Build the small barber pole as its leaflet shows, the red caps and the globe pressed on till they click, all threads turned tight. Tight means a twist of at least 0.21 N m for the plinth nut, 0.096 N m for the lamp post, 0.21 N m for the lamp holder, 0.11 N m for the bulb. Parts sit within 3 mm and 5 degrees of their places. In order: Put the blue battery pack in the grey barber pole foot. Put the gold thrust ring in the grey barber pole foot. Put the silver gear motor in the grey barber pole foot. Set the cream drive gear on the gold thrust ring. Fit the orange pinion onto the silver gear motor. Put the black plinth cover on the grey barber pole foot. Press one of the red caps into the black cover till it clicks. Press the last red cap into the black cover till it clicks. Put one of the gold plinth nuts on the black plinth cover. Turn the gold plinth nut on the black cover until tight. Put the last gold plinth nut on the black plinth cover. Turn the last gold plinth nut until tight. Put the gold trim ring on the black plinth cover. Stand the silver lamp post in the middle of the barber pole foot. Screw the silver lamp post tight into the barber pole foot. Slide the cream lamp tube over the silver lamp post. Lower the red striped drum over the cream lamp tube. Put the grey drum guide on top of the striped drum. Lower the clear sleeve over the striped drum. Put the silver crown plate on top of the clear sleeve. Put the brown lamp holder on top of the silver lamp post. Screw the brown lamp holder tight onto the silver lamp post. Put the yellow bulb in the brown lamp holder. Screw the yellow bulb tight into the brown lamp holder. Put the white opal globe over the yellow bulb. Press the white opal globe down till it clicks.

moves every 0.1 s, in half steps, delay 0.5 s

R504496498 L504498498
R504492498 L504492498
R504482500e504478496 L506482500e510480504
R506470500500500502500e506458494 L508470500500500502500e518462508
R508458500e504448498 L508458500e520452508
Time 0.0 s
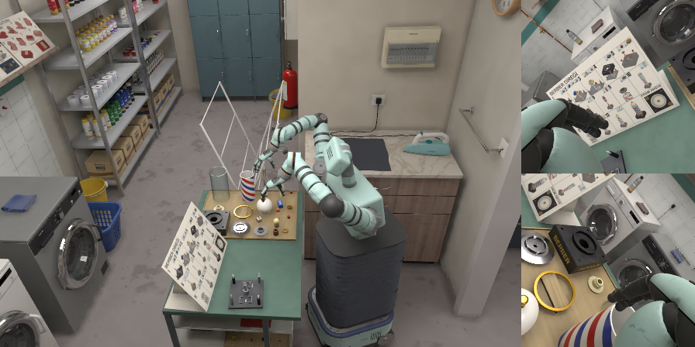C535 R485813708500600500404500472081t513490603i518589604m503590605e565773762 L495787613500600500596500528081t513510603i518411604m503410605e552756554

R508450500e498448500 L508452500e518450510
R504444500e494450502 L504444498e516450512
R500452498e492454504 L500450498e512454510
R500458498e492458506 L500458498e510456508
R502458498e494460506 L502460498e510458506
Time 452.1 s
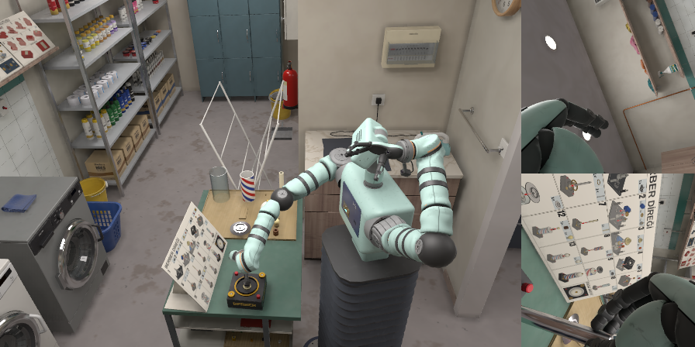C535 R461810543532570563411500545011t513527604i520548604m504553605e504753566 L557659479429521433568544442081t513510603i518411604m503410605e595690431

R507496503500478500500
R505496505500470500500
R505496503500470498500
R505498503498470498500
R507498503498470500500
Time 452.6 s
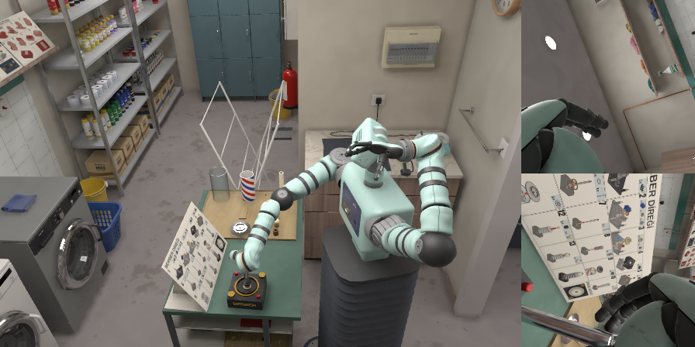C535 R461810543531570564410500545024t513521604i520558606m505557605e504754566 L557658479429521433568544442081t513510603i518411604m503410605e595691431

R506496501500470500500
R504496501500470500500
R505498503500470500500
R505498503500470500500
R505498503500478500500
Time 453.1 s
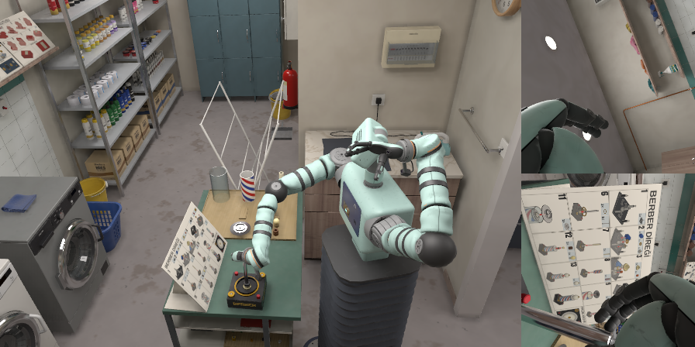C535 R462810543513571569402500518022t513522604i520556605m505557605e498751575 L557658479429521433568544442081t513510603i518411604m503410605e595691431

hold
hold
hold
Rt500502500i500496500m500497500
Rt500504500i500495500m500495500
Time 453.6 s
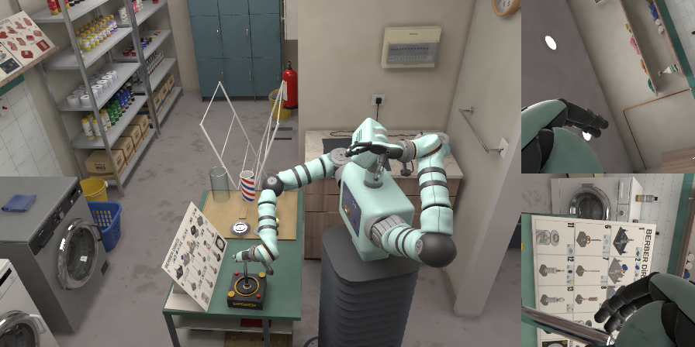C535 R462810543492571570401500489022t513522604i520556605m505557605e495751584 L557658479429521433568544442081t513510603i518411604m503410605e595691431

Ri500495500
Rt500504500i500494500m500495500
Rt500504500i500495500m500495500
Rt500499500i500494500m500495500
Rt500505499i500497499m500498499
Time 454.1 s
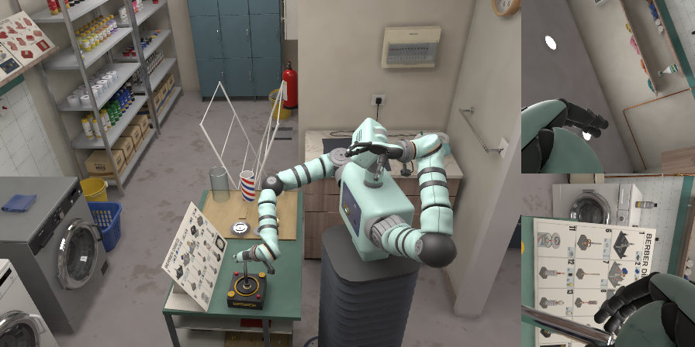C535 R462810543491571570401500488020t513523604i520555605m505556605e495751585 L557659478429521433568544442081t513510603i518411604m503410605e595691431

Rt501516494i498492496m500493496
Rt503527488i497488494m499489493
Rt503528487i497487494m499488493
R501496504500502500500m499487494
R499496504500508500500m500487493
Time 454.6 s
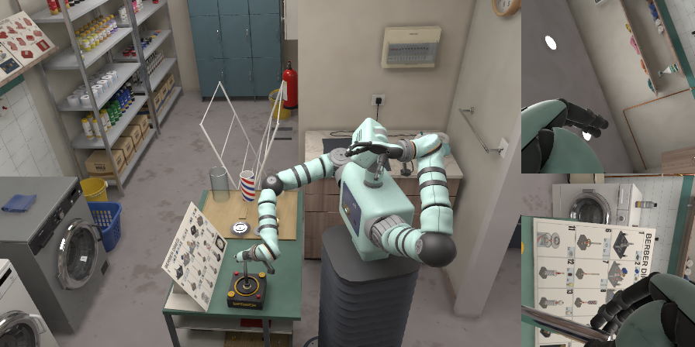C535 R462810543491571570401500488012t513525605i520549606m505550606e495751585 L557658479429521433568544442081t513510603i518411604m503410605e595691431

R499496504500516500500
R499496504500520500500m500486493
R497496507500520500500
R497496507500520500500e508506480
R499496506500520502500
